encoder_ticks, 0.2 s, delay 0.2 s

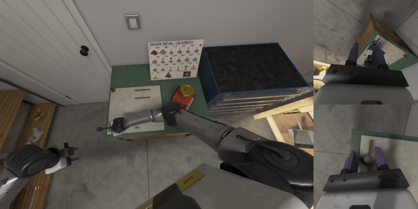R joints 47 -4 -90 62 -131 41 -11, 452 202 853, 16 52 -84, 98 -14 10, 44. L joints 41 71 -52 132 73 -92 -37, 360 330 1098, 0 0 -100, 100 -4 0, 36. Torso joints 585. Base. Head -28 68. Camera 210 -27 1629, 33 -18 -93, -47 -88 0
2579,1998,1020,2754,562,2509,1921,44,2516,2857,1453,3546,2882,997,1623,36,585,0,0,2048,1725,2822

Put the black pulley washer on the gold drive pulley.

2579,1999,1020,2755,562,2509,1921,24,2516,2857,1453,3546,2882,997,1622,36,585,0,0,2048,1727,2822
